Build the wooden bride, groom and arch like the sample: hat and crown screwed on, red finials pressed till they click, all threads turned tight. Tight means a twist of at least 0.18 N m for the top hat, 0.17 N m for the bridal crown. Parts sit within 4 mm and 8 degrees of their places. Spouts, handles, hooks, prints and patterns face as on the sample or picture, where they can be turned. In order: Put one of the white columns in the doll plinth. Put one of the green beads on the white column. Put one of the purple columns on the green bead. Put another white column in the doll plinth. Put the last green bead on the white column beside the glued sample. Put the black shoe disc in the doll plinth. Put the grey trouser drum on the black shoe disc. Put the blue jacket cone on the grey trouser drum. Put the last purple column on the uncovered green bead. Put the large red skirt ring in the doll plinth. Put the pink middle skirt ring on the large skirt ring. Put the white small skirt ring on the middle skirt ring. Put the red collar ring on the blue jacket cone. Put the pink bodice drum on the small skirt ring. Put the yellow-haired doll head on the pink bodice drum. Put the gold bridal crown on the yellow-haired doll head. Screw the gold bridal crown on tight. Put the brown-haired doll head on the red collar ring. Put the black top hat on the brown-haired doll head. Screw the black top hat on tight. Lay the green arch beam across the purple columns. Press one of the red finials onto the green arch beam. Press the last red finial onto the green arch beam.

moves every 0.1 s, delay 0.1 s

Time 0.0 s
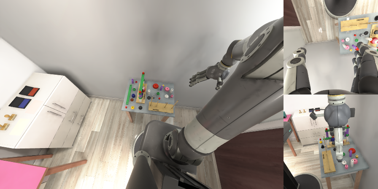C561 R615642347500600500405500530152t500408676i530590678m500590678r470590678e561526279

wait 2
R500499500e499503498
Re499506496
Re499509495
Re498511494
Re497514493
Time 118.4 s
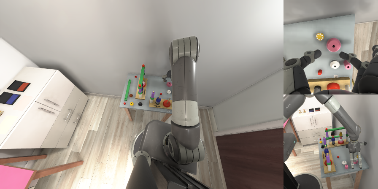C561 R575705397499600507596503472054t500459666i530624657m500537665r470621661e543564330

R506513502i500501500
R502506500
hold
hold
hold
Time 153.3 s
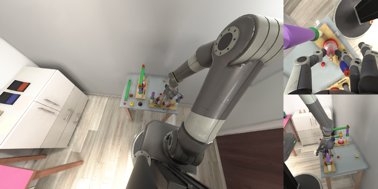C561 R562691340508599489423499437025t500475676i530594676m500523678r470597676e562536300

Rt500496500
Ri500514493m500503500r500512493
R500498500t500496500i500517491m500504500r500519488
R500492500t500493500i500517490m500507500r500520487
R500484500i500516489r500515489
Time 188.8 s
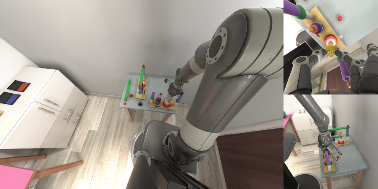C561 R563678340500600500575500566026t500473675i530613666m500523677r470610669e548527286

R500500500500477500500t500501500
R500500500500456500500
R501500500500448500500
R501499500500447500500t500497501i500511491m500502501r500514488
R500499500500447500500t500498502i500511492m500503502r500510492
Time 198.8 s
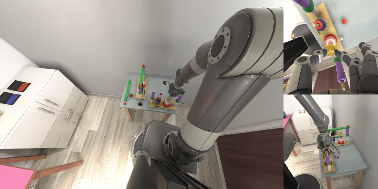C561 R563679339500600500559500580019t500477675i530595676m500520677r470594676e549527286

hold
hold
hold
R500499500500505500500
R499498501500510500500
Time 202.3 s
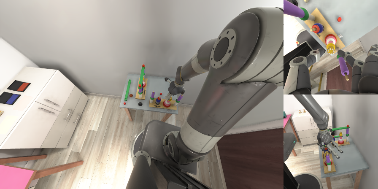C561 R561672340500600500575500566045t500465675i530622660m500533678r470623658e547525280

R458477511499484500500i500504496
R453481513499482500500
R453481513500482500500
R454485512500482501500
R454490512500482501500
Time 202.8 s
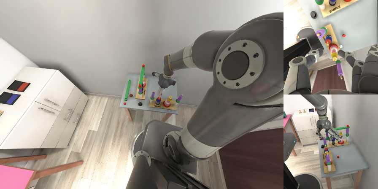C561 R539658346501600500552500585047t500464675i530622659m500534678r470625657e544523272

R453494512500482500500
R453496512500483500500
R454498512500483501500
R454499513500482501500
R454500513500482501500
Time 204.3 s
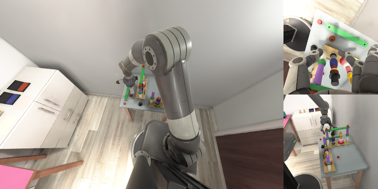C561 R478685361501600499473501596047t500464675i530622659m500534678r470624657e516545305

R495537502501498500500
R498526501501499500500
R500516500
R501508500
hold
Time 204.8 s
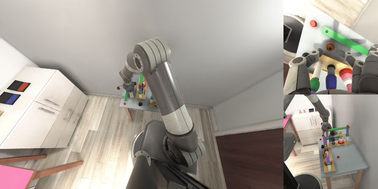C561 R475703362501600500469501595047t500464675i530622659m500534678r470624657e510555313

hold
hold
hold
R500505500
R499510500
R499516500500499501500
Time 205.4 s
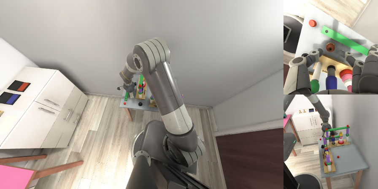C561 R475705362500600500469500595047t500464675i530622659m500534678r470624657e509556314

R500519500t500503500i500503497m500496500
R501515500500500500500t500504500m500495500
R500510500
R500504500t500504500i500503497m500495500
Rt500504500m500495500
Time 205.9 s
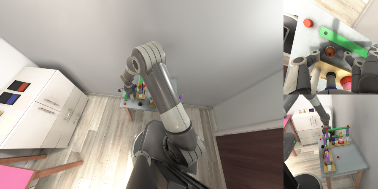C561 R474713362500600500469500595040t500466675i530621660m500530678r470624657e508562317

Rt500504500m500495500
Rt500504500m500495500
R500499500t500501500m500496499
R500494500t500505499i500501499m500491497r500494505
R500486500t500508498i500496503m500486495r500493506
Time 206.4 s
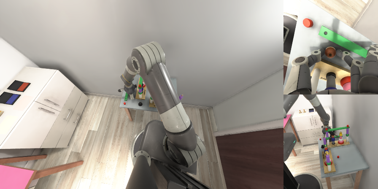C561 R475712362500600500469500595034t500469676i530620661m500526678r470624657e508562317

R500474499t500509497i500493505m500486495r500493506
R501463498t500510497i500493505m500486496r500492506
R506455492i500496503r500492506
R511452485500499500500i500499501r500492506
R514452480500498500500r500492505
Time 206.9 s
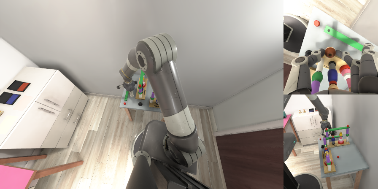C561 R476694360500600500469500595031t500470675i530607671m500525678r470613666e513551310

R515452478r500492505
R517452478499498499500r500493504
R518453479i500499500r500493504
R520455478499498500500
R524458477499497500500r500495503
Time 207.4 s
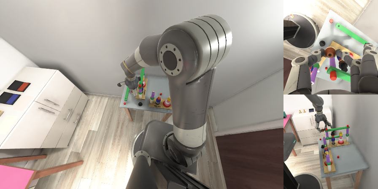C561 R485667348499600501465499594031t500470675i530607671m500525678r470602673e526532290

R531465475499497499500i500496502r500496502
R537473475498497499500i500493504
R544486478498496499500
R550496483499495499500i500494503r500499500
R553501491499495499500
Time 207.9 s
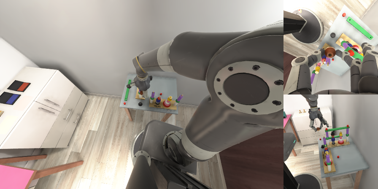C561 R505653336500600500459499591031t500470675i530601674m500525678r470597676e540522268

R554503500499496500500i500497501r500498500
R553504509499496500500i500497501r500498501
R549505516500496499500
R540511517500497499500i500497501
R530516515500498499500
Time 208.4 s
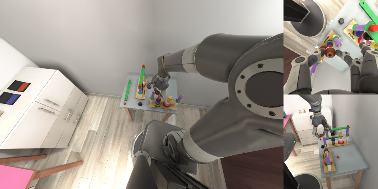C561 R534655339499600500451499587031t500470675i530596676m500525678r470595676e546521264

R517516511
R506513505500499499500
R501507500
hold
hold
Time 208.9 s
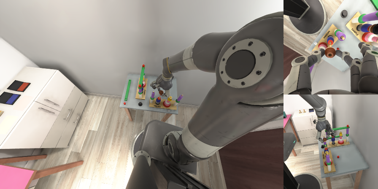C561 R540662343500600499450501586031t500470675i530594676m500525678r470595677e546523273

hold
hold
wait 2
R500507501500500499500
R500514501
R500519500500500499500
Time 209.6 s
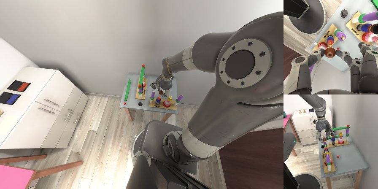C561 R540663343500600499450501587031t500470675i530594676m500525678r470595677e546523274

R500520500
R500517500
R500512500
R500509500
R500510499
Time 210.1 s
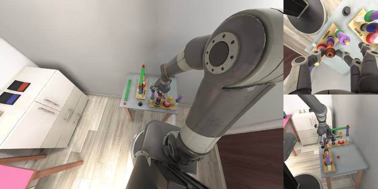C561 R540672343501600499450501587031t500470675i530594676m500525678r470595677e544526282

R500516500
R500521500t500507498m500490497
R500518500t500503499m500496499
R500512500t500499500m500501500
R500506500t500498500m500502500
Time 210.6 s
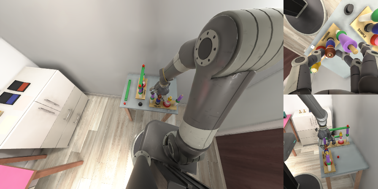C561 R540681343501600499450501587032t500470675i530594676m500525678r470595677e543529289

Rt500497500m500503500
Rt500496500m500504500
Rt500496500
Rt500498500i500509496m500504500r500509496
R501498500i500517491m500503500r500517491
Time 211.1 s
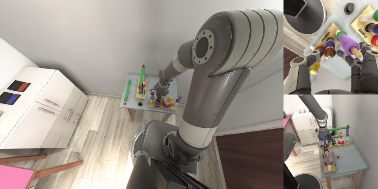C561 R540683343501600499450501587040t500465676i530594676m500530678r470595677e543530291

R501492500i500517491r500518489
R500483500t500504500i500523484m500498500r500522484
R500469500t500502500i500516488m500496499r500515488
R499458498t500505499i500507495m500491498r500506495
R493455490500497500500t500501500i500504496m500499500r500505496
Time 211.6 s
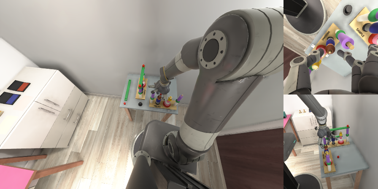C561 R540675343501600500450501586040t500467676i530620661m500530678r470620661e544526283

R486459482500494499500t500504499i500499500m500495499r500501500
R476475472501491499500t500501500i500503497m500503501r500503497
R467492465502488500500t500501501r500501499
R460503467502485500500
R457508475502483500500
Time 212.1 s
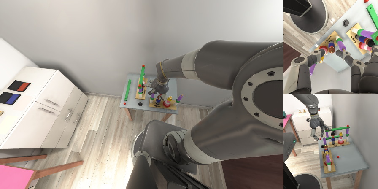C561 R530658331502600503439499579035t500469675i530624658m500528677r470624658e546521260

R458514489501482501500
R460520502501483502500
R465529515502484502500
R470536523502486501500
R475539528502488501500e474518552
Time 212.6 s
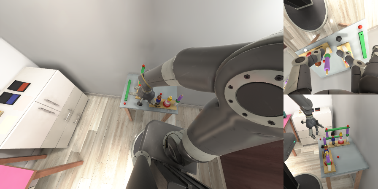C561 R508667328500600507417496555036t500469676i530625657m500529678r470625657e540522268

R480540529502489502500e475522550
R487544522501493502500
R494548513501497501500
R498545506
R500538502
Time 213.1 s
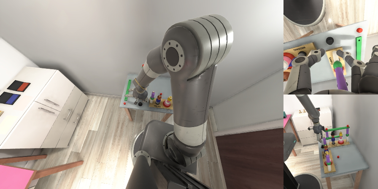C561 R498691339497600508409494541036t500469676i530625657m500529678r470625657e526534295

R502527500
R502517500
R501508500
hold
hold
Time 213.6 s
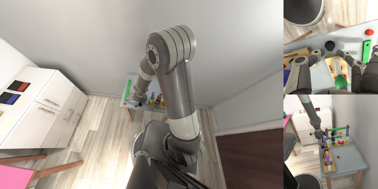C561 R499704340497600509409493541036t500469676i530625657m500529678r470625657e520542304

hold
hold
R500504500500499500500
R499509500
R499513500
R500516500t500505500m500496501
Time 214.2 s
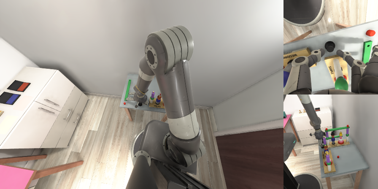C561 R498706340497600509409493540036t500469676i530625657m500529678r470625657e519544305

R501513500t500506500
R501509499m500495500
Rt500506500m500494500
Rt500506500m500494500
R500500500t500506500m500494500
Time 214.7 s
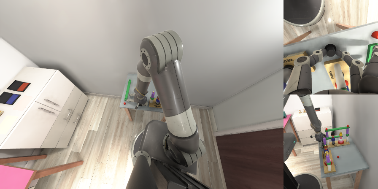C561 R498712340497600509409493540026t500475676i530625657m500524678r470625657e516548309

Rt500503499i500499501m500495498r500499501
R500499500t500506497i500495505m500488495r500495504
R500495500t500510495i500493506m500482492r500493506
R500489500t500511495i500493506m500482493r500493506
R500478500t500512496i500492506m500482494r500492506
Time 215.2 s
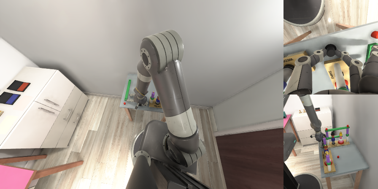C561 R498711340497600509409493540021t500477676i530621660m500521678r470621660e516547308

R500468500i500492506r500492506
R501459500i500492506r500492506
R500453500i500492505m500482493r500492505
R500451500i500492505r500492505
R500450500i500493504r500492505
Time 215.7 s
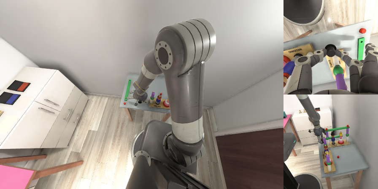C561 R498692340496599509409493540021t500477676i530610669m500521678r470610668e526535296

R500450500i500493504r500492505
R501451500
R508454501500502500500i500495503r500497502
R518458502500504500500
R531467502499507500500
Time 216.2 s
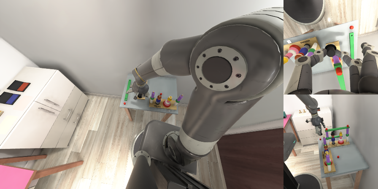C561 R500665340496599510409493541020t500477676i530600674m500521678r470600675e538524275

R541477502499509500500i500499500r500501499
R547484503499510500500
R548488503499511500500
R548491503500511499500i500498501r500498500
R546494503500510499500
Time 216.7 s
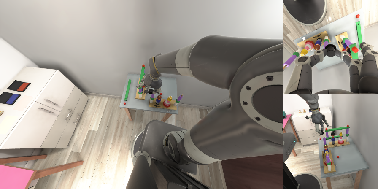C561 R522652341497599510417492555020t500477676i530598675m500521678r470601674e546521261

R538503502500508499500i500497501r500496502
R527512502500506499500r500496502
R515515501
R506512500500501499500
R501506500
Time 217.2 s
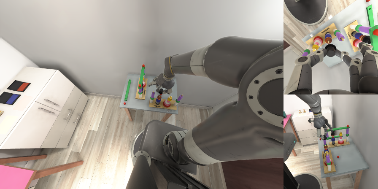C561 R540654342499599510425493566020t500477676i530595676m500521678r470596676e548521261

R500501500500500500500
hold
R500500500
hold
hold
hold
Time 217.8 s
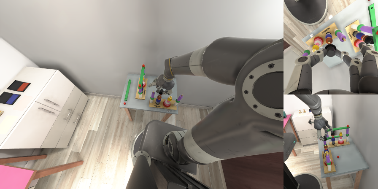C561 R540656342499600510425493566020t500477676i530595676m500521678r470595676e548521262

R500508500
R500517500500500499500
R501525500
R501528500
R501524499
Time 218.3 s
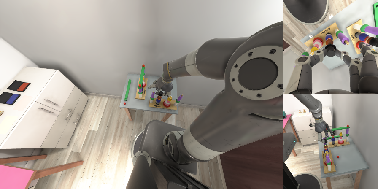C561 R541665342500600510425494566020t500477676i530595676m500521678r470595676e547522268

R500517499500500500500
R500511499
R500508500
R500504500500502500500
R500501500500505500500
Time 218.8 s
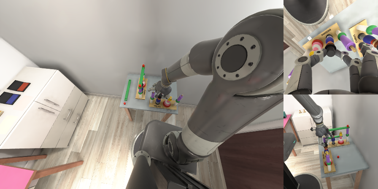C561 R541673342500600509426494567020t500477676i530595676m500521678r470595676e546524277

R500501501500509500500
R500500501500512500500
R499500500500515500500
R499501500500517500500
R500500501500516500500
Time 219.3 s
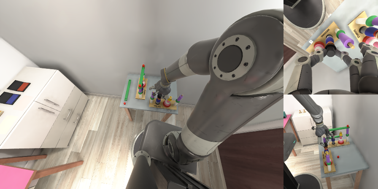C561 R540672342502600509442494581020t500477676i530595676m500521678r470595676e545524277

R500500501500516500500
R499501500500516500500
R500500500500515500500
R500500501500513500500
R499501501500511500500e493501501
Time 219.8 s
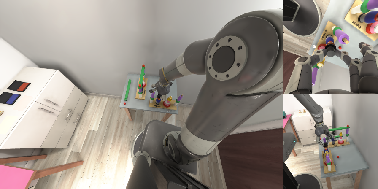C561 R541672342505600508469494595020t500477676i530595676m500521678r470595676e544524278

R500500500500507500500
R500500500500504499500
hold
hold
hold
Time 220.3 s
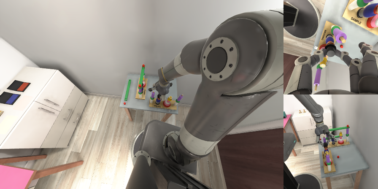C561 R540672342507600507478495597020t500477676i530595676m500521678r470595676e541525278

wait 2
R500501501500502501500t500506498m500491497
R500501501499504502500t500499500m500499500
R500501501498506503500t500498500m500502500
R500502501497508503500t500497500m500503500
R500502501497508503500t500497500m500504500
